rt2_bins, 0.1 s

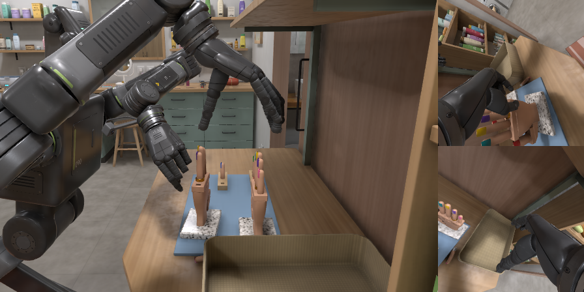R 523 -297 345, 1 -1 -100, 100 -1 1, 96, tips 15 -12 123, 21 106 124, 4 106 125, -13 107 122, -28 104 102. L 383 -113 157, 39 13 -91, -28 96 2, 14, tips 15 -26 125, 15 -68 126, 6 -43 74, -10 -40 66, -21 -39 60. Camera 513 -839 475, -4 95 -30, 100 4 -1

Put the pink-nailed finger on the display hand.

0 128 128 128 128 128 128 0 128 128 128 128 128 128 128 128 128 128 128 128 128 128 128 130 121 118 132 120 125 230 129 124 127 129 133 127 128 128 127 128 128 127 128 128 127
